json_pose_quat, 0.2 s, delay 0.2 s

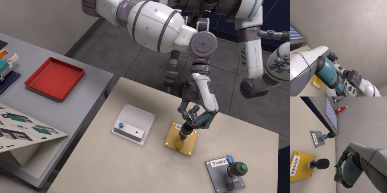R 846 -116 192, 46 -45 -77, 77 63 10, 2, tips 24 41 133, 27 71 135, 9 56 78. L 629 113 362, 8 -100 -5, -99 -8 -6, 119, tips 21 13 152, 30 -130 154, 6 -130 154. Camera 1098 -239 744, -52 -5 -85, -12 99 2
{"right": {"position": [0.846, -0.116, 0.192], "rotation": [0.326, 0.419, 0.841, -0.104], "gripper": 0.002, "thumb": [0.024, 0.041, 0.133], "index": [0.027, 0.071, 0.135], "middle": [0.009, 0.056, 0.078]}, "left": {"position": [0.629, 0.113, 0.362], "rotation": [0.450, 0.517, -0.509, 0.521], "gripper": 0.119, "thumb": [0.021, 0.013, 0.152], "index": [0.030, -0.130, 0.154], "middle": [0.006, -0.130, 0.154]}}

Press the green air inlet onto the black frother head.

{"right": {"position": [0.847, -0.103, 0.168], "rotation": [0.328, 0.398, 0.852, -0.092], "gripper": 0.000, "thumb": [0.025, 0.047, 0.130], "index": [0.028, 0.065, 0.132]}}
